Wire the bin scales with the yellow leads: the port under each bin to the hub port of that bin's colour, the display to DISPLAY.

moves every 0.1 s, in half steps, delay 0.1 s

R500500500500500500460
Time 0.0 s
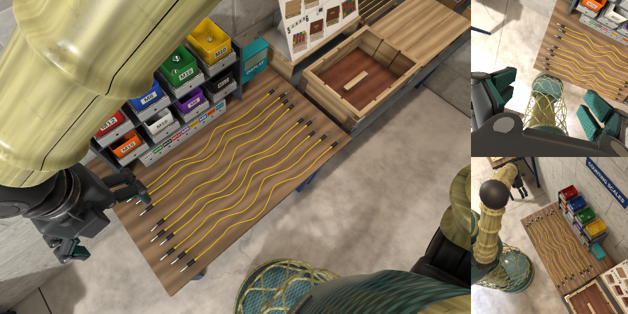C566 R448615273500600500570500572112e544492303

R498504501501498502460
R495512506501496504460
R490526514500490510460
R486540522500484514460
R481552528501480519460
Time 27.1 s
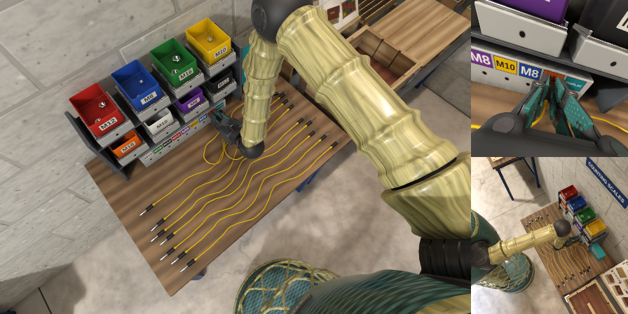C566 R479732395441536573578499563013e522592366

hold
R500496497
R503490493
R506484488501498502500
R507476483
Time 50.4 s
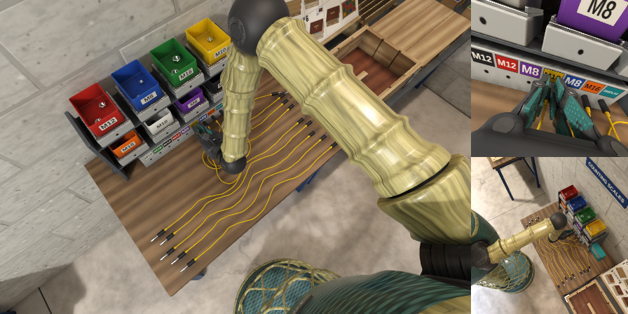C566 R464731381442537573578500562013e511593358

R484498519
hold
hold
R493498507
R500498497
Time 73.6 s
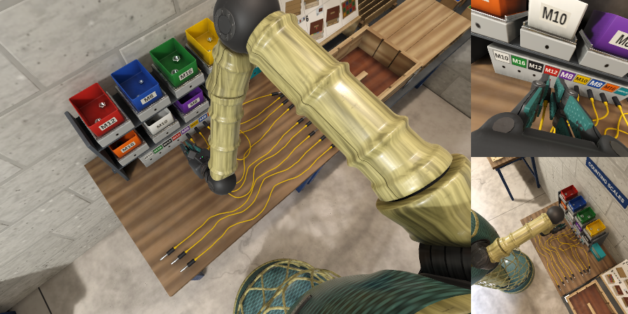C566 R456724358443545569577500564013e505585353

R489528513
R484530516501500502500
R486524518
R487514516
R486504515
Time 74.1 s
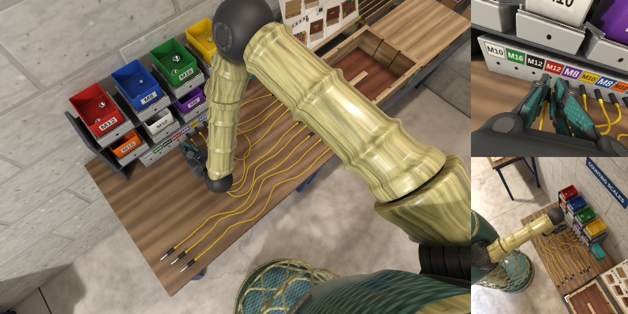C566 R453731361442544569577501564013e504591353

R484500516501502502500
R484500519506502505500
R482500520511500509500
R481500521515498511500
R480498524513500511500
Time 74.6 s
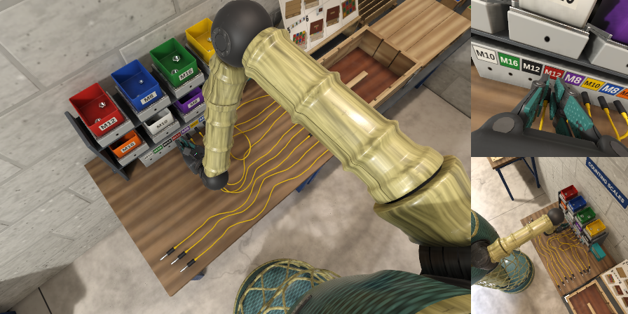C566 R449732366442539571577501563013e503594352

R477498526509500509500
R481500521
R483498517
hold
hold
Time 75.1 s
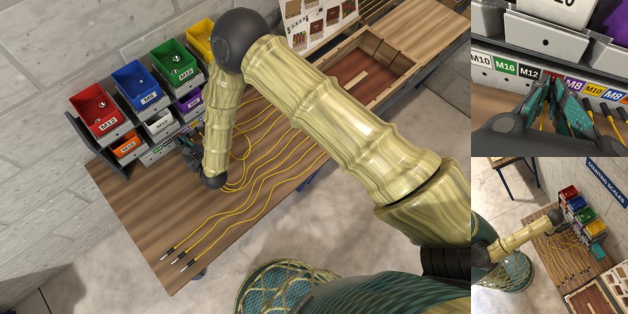C566 R447731369440534572577501563013e502597352

R495498506
R502498496
R504498495
hold
R501498494
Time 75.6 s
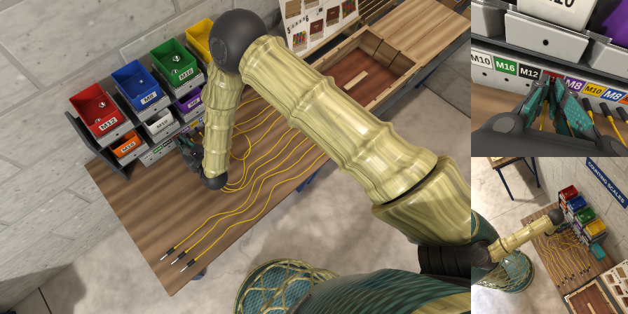C566 R447732368440532573577501564013e502598352

hold
R500500500
hold
hold
hold
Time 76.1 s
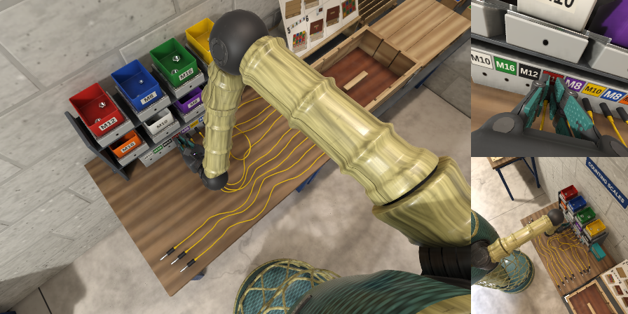C566 R447732368439532573577501564013e502598352

R502498499500500500513
hold
hold
R499500498
hold
R502496496
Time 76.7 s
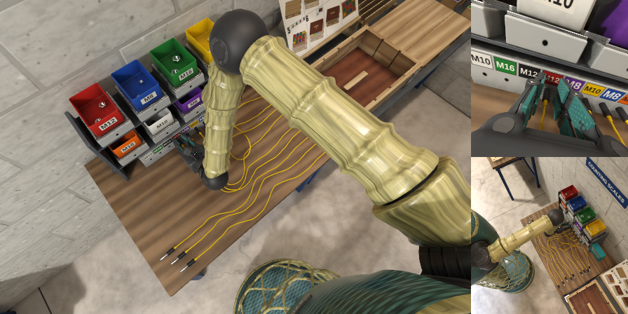C566 R447731368439532573577501564026e502598352

R506488491
R508478484
R510472480499498498500
R511470470500490497500
R509470461499484496500
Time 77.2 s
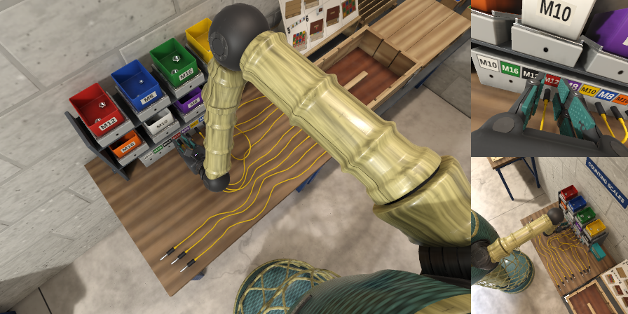C566 R449727365439532572577501564026e502594352

R506478449497478495500
R499484444495472493500
R499490440495466493500
R499492440495466493500
R498494438494466492500
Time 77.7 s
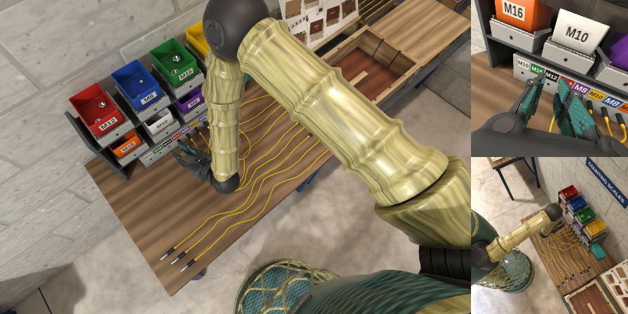C566 R450722352426538556560499580026e501584349

R498494438495464493500
R498494438497464495500
R499496437497464495500
R496498436498462497500
R498498435500462500500
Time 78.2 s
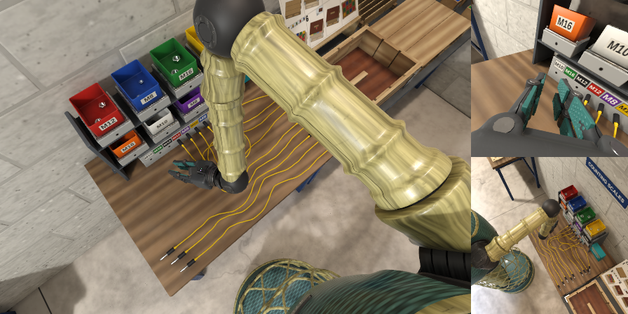C566 R450720334415544527530500595026e498578344

R499500437500464500500
R499500437500464500500
R498500435500462500500
R498500435500462500500
R498500435500464500500
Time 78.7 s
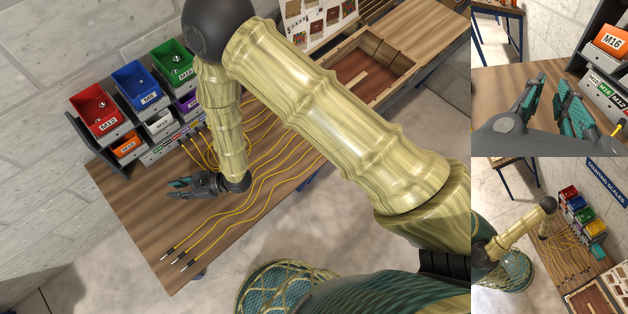C566 R449720316411545496496500600026e494577339

R500500434500464500500
R501500436500464500500
R501500436500464500500
R501502436500464500500
R499508437500468500500
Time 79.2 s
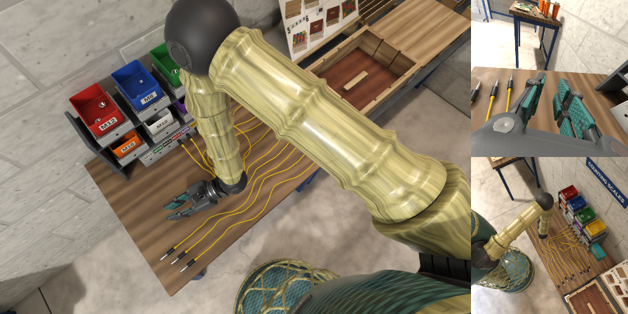C566 R449720299417545467462499593026e488576332

R499518437500472500500
R499528437499476498500
R501532443499482498500e492536499
R500530451498488501500e509538526
R500524466498492501500e508532521
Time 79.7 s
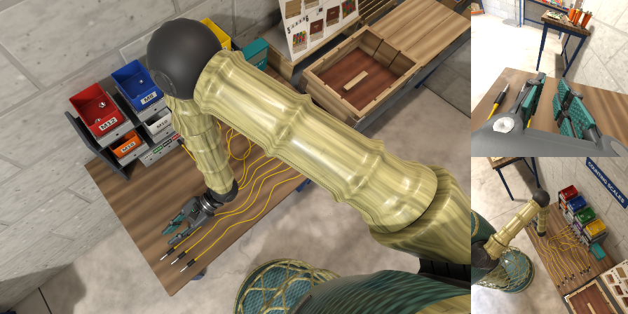C566 R449726281428545447441500581026e482581326

R500516480500494500500e498520501
R499508488e497508500
Re499504498
R500500500
hold
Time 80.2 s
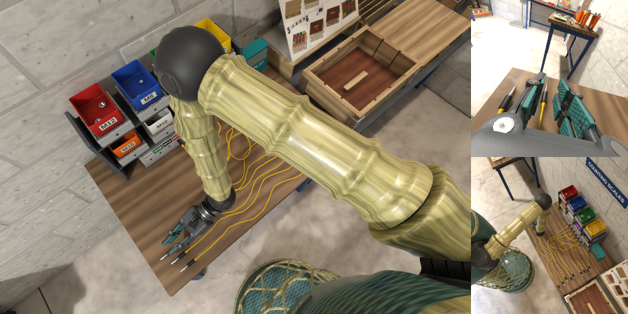C566 R448730276430544444437500578026e483586328

hold
hold
R498506497500498500500
R494514495
R489522491500498500500
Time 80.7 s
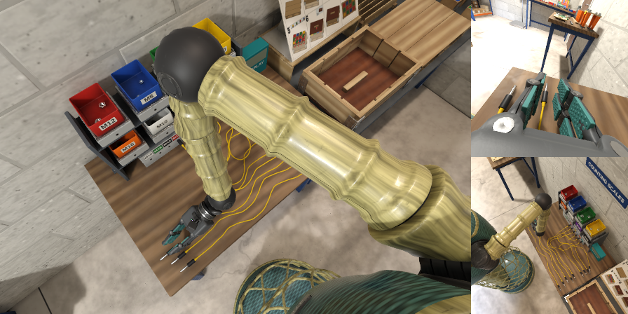C566 R448731276431544443437500577026e482587328

R486528488500496500500
R490528490
R495522496
R498516501
R500510500
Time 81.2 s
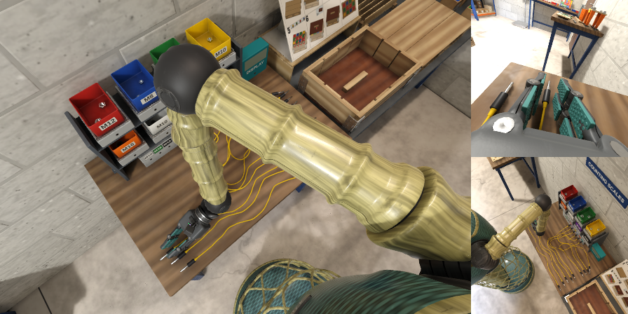C566 R446737274432544442435500576026e481593327

R500504500
hold
hold
R500500500500500500475
hold
hold
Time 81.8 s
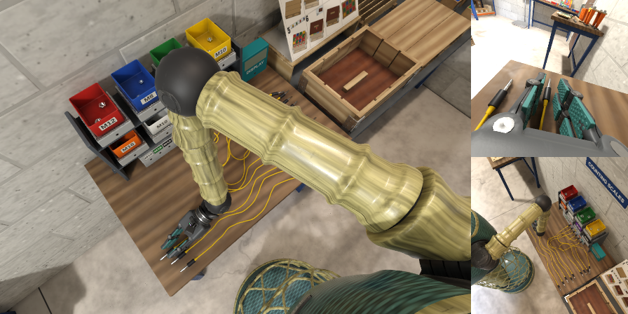C566 R446739274432544442435500576026e481595327

hold
hold
hold
R500496500
R500488500
R500476500
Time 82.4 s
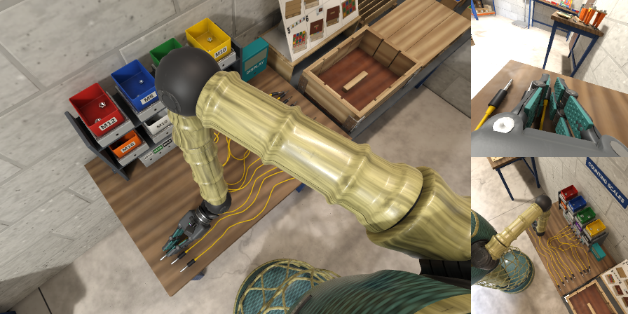C566 R446738274432544442435500576013e481595327

R501464502
R502458506500504500500
R500454514500510500500
R499458526500518500500
R499466537500524500500
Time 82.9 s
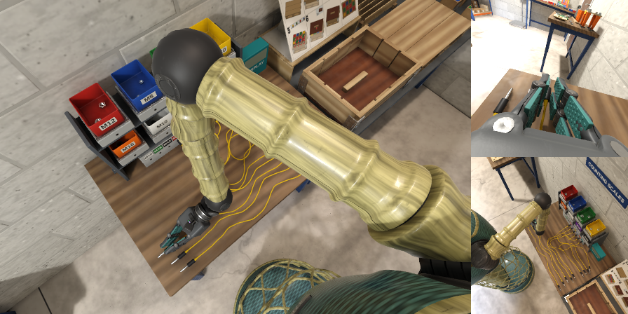C566 R446729276430545445438500579013e482585327

R499474547500530500500
R500480552500534500500
R501484553500536500500
R499484554501536502500
R499486554500536500500
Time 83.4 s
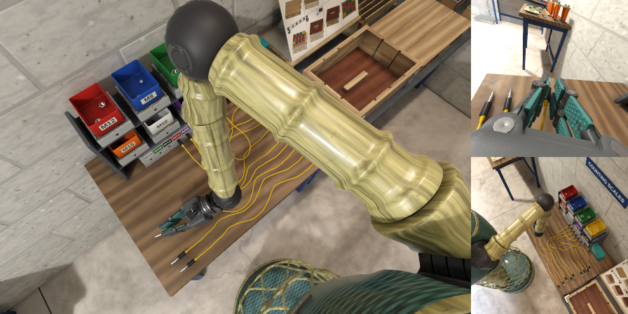C566 R446722288417545467463500593013e489579334

R498488556500536500500
R499492554500534500500
R501496556500536500500
R501498556501536502500
R502498555501536502500
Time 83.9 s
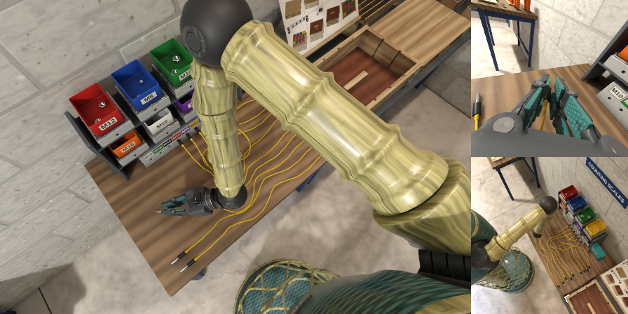C566 R446719304411545496496500600013e494578340

R501500553500536500500
R501500553500536500500
R501500553500536500500
R502500555502536499500
R502500555502536499500
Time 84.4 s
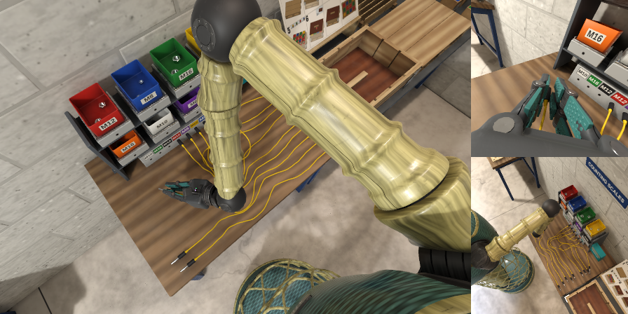C566 R446719319414544526529500596013e497581344

R501500553500536500500
R502500555500536500500
R502500555500536500500
R502504558500534500500
R502510558500530500500
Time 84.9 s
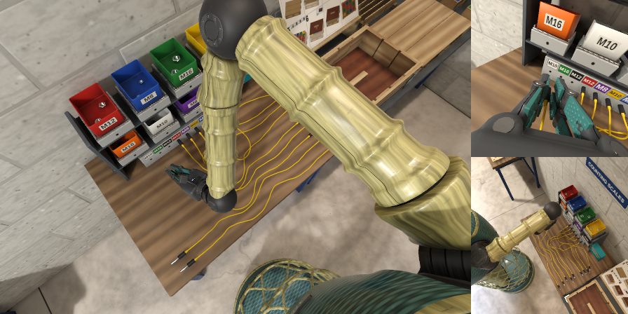C566 R447719334428545553560500580013e500583348

R501514556500524500500
R503516552500518500500
R503514542500514500500
R501510529500510500500
R499506516
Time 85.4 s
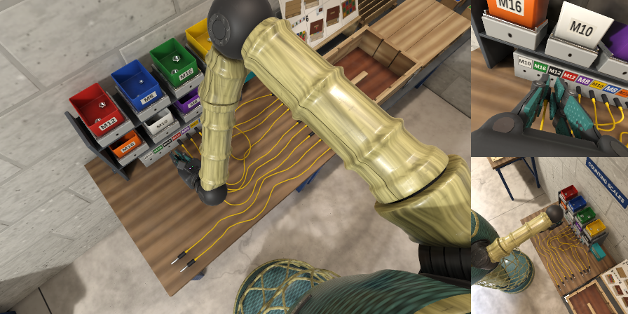C566 R448723349441545567575500566013e503586351

R499502506
hold
hold
hold
hold
R497508502
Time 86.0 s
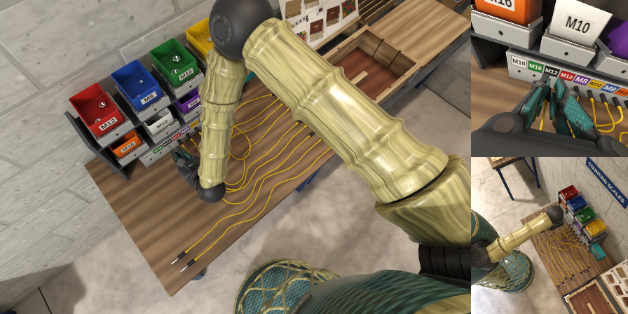C566 R448724351442545568576500564013e503587351

R495518506
R491528511501502502500
R488532514
R486524515
R488514514
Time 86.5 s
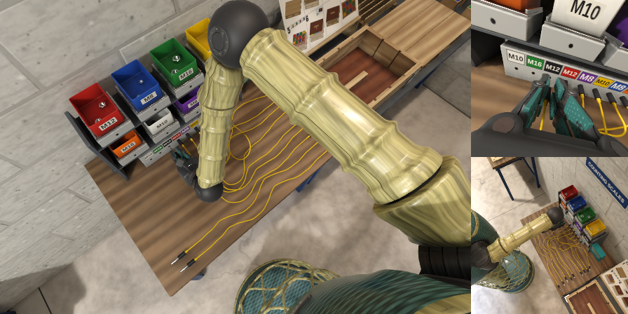C566 R445730354443544569577500564013e502593351

R486506515
R486502515
R484498519505502504500e502512503
R481498521510502507500
R480500524510500507500
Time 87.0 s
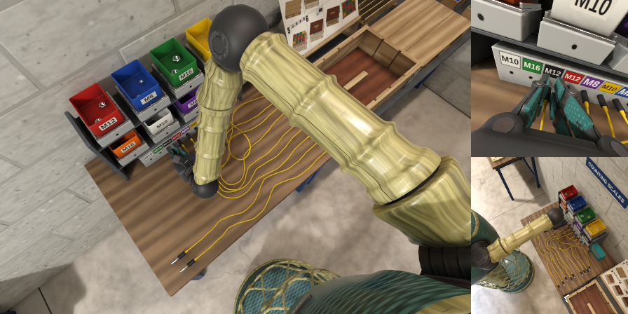C566 R442731359443542571578500563013e502595352

R479500525510500507500
R480498524
R482498520503500505500
R486498518
hold
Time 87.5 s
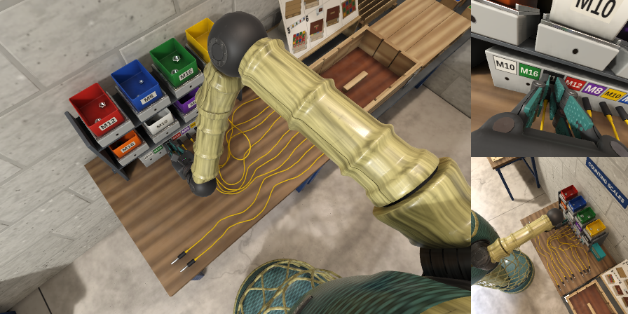C566 R439732362441537572577500563013e501598351

hold
R495498506
R503498498
R504500495
hold
R502498496
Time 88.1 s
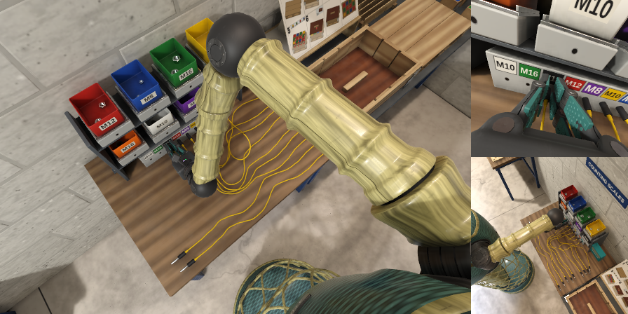C566 R439732362440535572577501563013e501599351

hold
R500500500
hold
hold
hold
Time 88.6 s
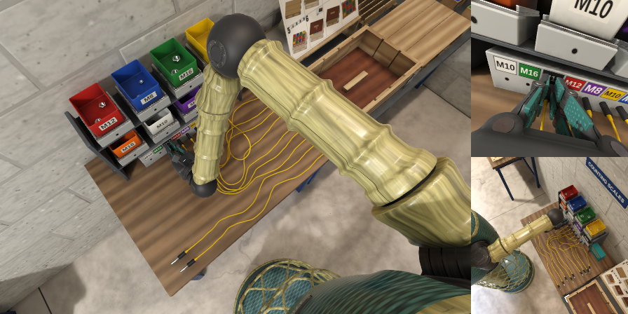C566 R439732362440535572577501563013e501599351

R500500500500500500512
hold
hold
hold
R500498497
R504494495
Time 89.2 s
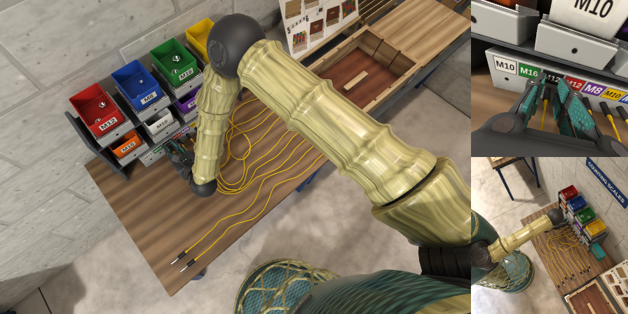C566 R439732362440535572577501563025e501599351

R506488491
R510478486500498500500
R512470482499496498500
R515470472500492497500
R514472461500486497500
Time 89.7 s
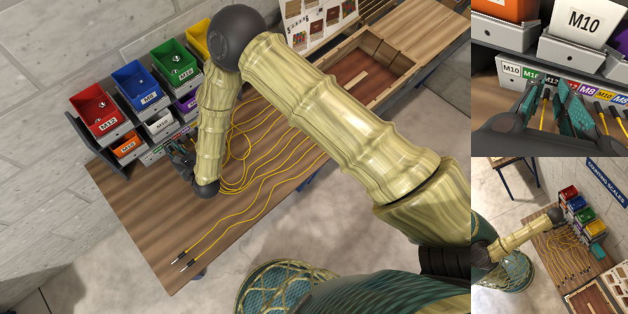C566 R442726358439536571576500565025e501594351

R512478452498478497500
R512486447497470495500
R511490443497466495500
R511492440495464493500
R510492441495464493500
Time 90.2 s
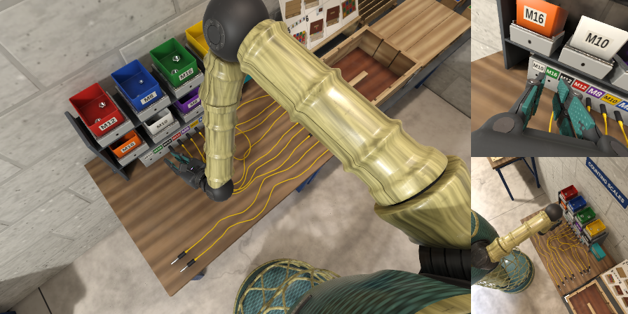C566 R445722344425540553557499582025e501586349

R510494439497464495500
R510496439498464497500
R510496439498464497500e499488496
R510498439499464498500
R511500440500464500500
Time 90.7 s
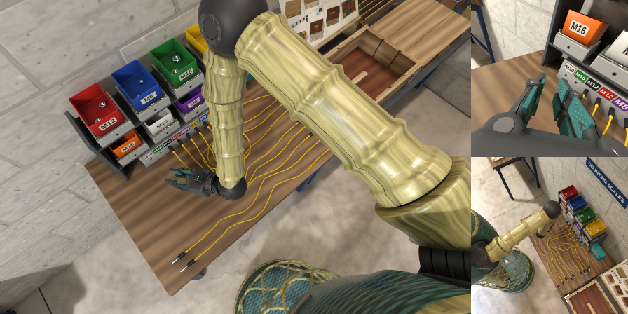C566 R448720327414545524527500596025e500580347

R510500439500462500500
R510500439500462500500
R510500439500464500500
R513500439500464500500
R512498437500462500500
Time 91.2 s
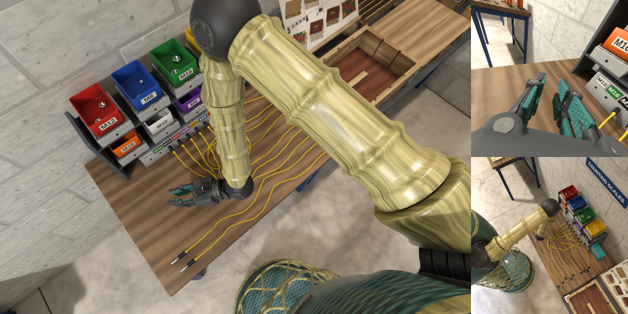C566 R451720310411545494493499600025e497579343

R510498439500462500500
R510500439500464500500
R511500440498464501500
R512504437498464501500
R513510439500468500500
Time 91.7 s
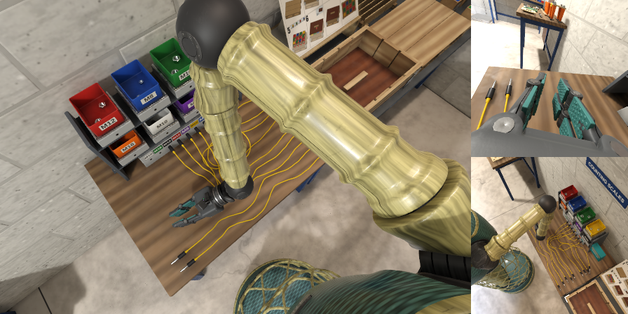C566 R454720293418544463459500591025e492578338

R513518439500472500500
R513526439500476500500
R511530446499482498500
R510532451499486498500
R507526465500490500500
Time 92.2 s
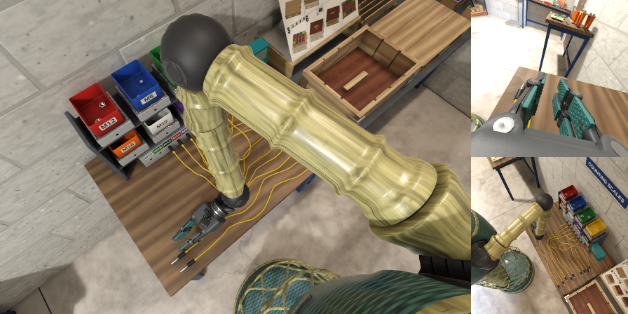C566 R458727277429544446440500580025e485583331

R505518477
R502508489500498500500
hold
hold
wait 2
R496506498
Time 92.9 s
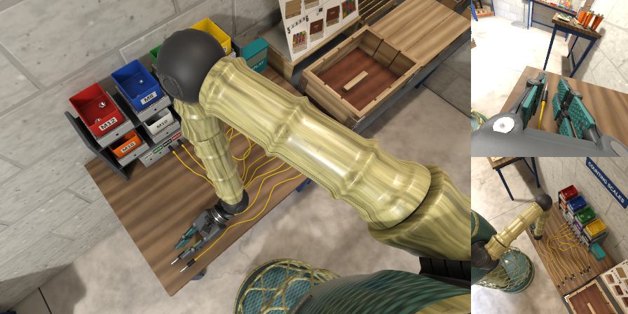C566 R459730273431544443437500577025e483588329

R493514493
R487522489500498500500
R486526488
R489526491
R495524496
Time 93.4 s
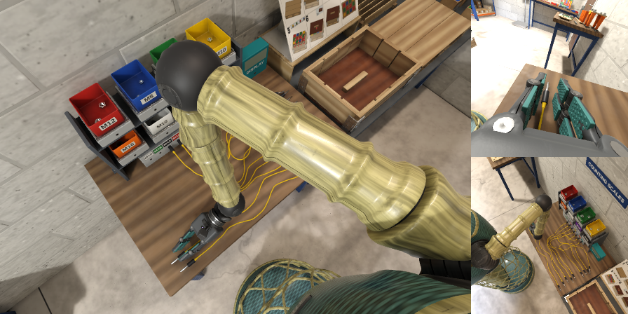C566 R456735271431544443436500577025e481592328

R500518497
R500510500
R500506500
hold
hold
R500502500500500500475
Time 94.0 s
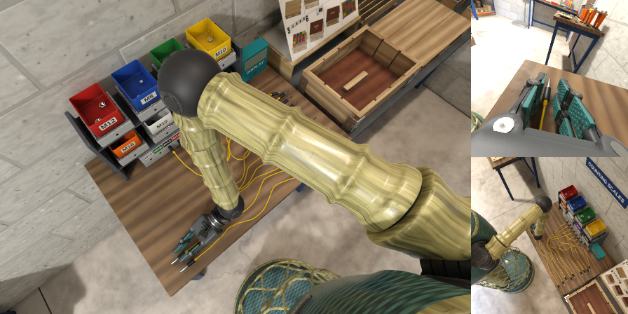C566 R455739271431544443436500577025e481597327

hold
hold
hold
R502496499
R502488499
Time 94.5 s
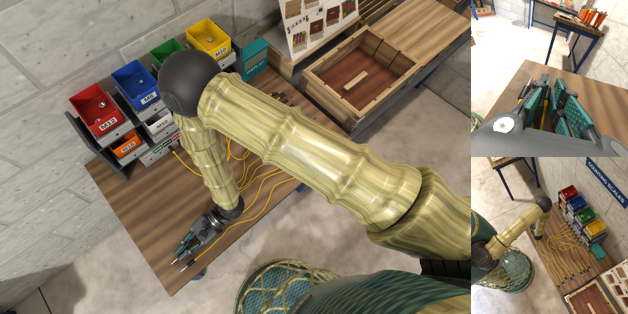C566 R455739271431544443436500577013e481597328

R500476500
R498464501
R497456507500504500500
R498454514500510500500
R494458526500516500500
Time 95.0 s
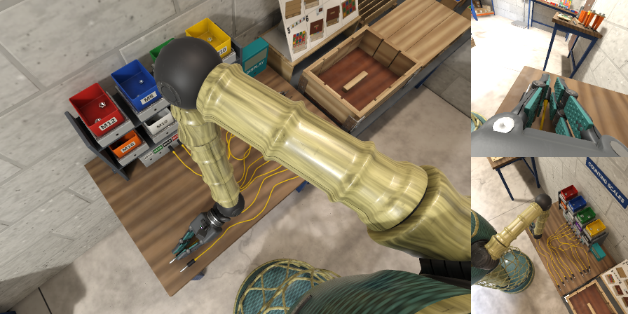C566 R455731271430544444437500578013e482589328

R491466536500524500500
R489474543500530500500
R486480549500534500500
R488482553500534500500
R488484553500536500500
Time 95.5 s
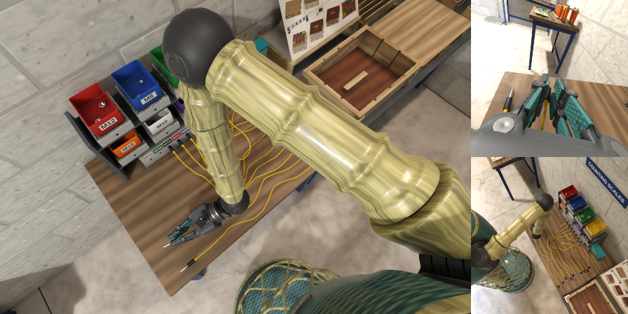C566 R453723281419545462457500590013e487581333

R488486553500536500500
R487490551500536500500
R487492554500536500500
R488496553500536500500
R488498553501536502500
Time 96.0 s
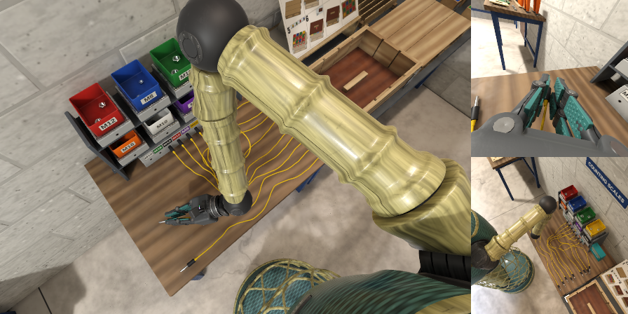C566 R449719296411545490489500599013e492580339

R490500551501536502500
R488500553500536500500
R488500553500536500500
R487500551500536500500
R489498550500536500500
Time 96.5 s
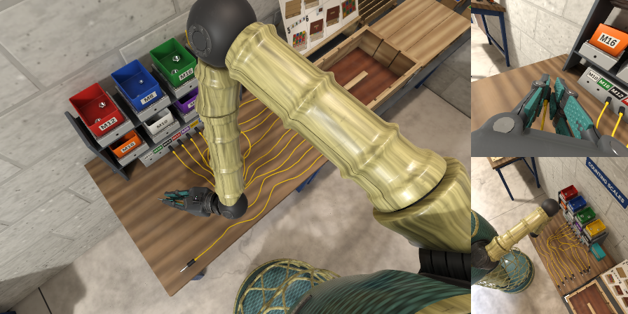C566 R447719311413544521523500597013e495582343

R490498551502536499500
R490500551502536499500
R490500551500534500500
R490502551500534500500
R488506555500534500500
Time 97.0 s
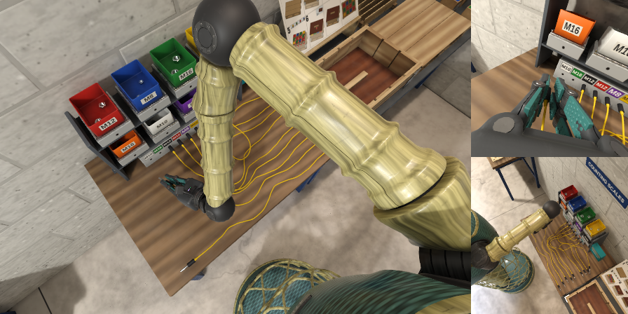C566 R444719325425545548554500584013e497584345

R487510558500530500500
R489512557500526500500
R490514549500520500500
R491514539500514500500
R494512526500508500500
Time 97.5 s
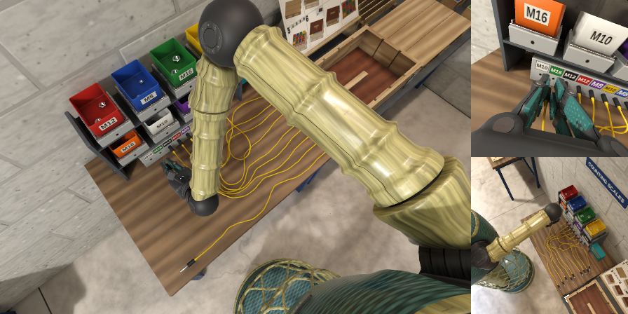C566 R441722340440545566574500567013e499588348

R498506514
R499502506
hold
hold
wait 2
R497506502500502500500
